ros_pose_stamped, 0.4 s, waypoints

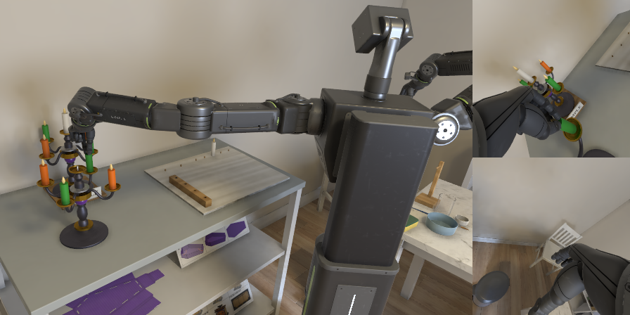R 482 -301 1184, 0 0 -100, 100 0 0, 81, tips 13 -10 103, 18 89 104, 3 90 105, -11 90 102, -24 88 86. L 59 819 1065, 1 0 -100, -85 -53 -1, 0, tips 13 -31 104, 20 -43 105, 5 -44 105, -8 -35 48, -18 -34 44. Base. Camera -950 397 1543, 91 -3 -42, 1 -100 9
right_pose: {position: {x: 0.4817, y: -0.3011, z: 1.1836}, orientation: {x: -0.707, y: -0.707, z: 0.000, w: 0.001}}
right_gripper: {position: 0.0806}
right_thumb: {thumb_x: 0.0125, thumb_y: -0.0104, thumb_z: 0.1033}
right_index: {index_x: 0.0177, index_y: 0.0890, index_z: 0.1043}
right_middle: {middle_x: 0.0033, middle_y: 0.0896, middle_z: 0.1053}
right_ring: {ring_x: -0.0105, ring_y: 0.0899, ring_z: 0.1022}
right_little: {little_x: -0.0237, little_y: 0.0878, little_z: 0.0858}
left_pose: {position: {x: 0.0589, y: 0.8187, z: 1.0646}, orientation: {x: -0.875, y: 0.484, z: -0.002, w: 0.002}}
left_gripper: {position: 0.0001}
left_thumb: {thumb_x: 0.0134, thumb_y: -0.0309, thumb_z: 0.1039}
left_index: {index_x: 0.0196, index_y: -0.0431, index_z: 0.1050}
left_middle: {middle_x: 0.0051, middle_y: -0.0441, middle_z: 0.1048}
left_ring: {ring_x: -0.0080, ring_y: -0.0346, ring_z: 0.0482}
left_little: {little_x: -0.0178, little_y: -0.0335, little_z: 0.0441}
base: {forward: 0.0000, left: 0.0000, turn_left: 0.000}

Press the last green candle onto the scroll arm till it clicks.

right_pose: {position: {x: 0.4817, y: -0.3031, z: 1.1836}, orientation: {x: -0.707, y: -0.707, z: 0.000, w: 0.000}}
left_pose: {position: {x: 0.0589, y: 0.8207, z: 1.0466}, orientation: {x: -0.875, y: 0.484, z: -0.001, w: 0.000}}
left_gripper: {position: 0.0000}
left_thumb: {thumb_x: 0.0143, thumb_y: -0.0416, thumb_z: 0.1000}
left_index: {index_x: 0.0184, index_y: -0.0396, index_z: 0.1028}
left_middle: {middle_x: 0.0051, middle_y: -0.0391, middle_z: 0.1028}
left_ring: {ring_x: -0.0081, ring_y: -0.0349, ring_z: 0.0476}
left_little: {little_x: -0.0175, little_y: -0.0338, little_z: 0.0440}
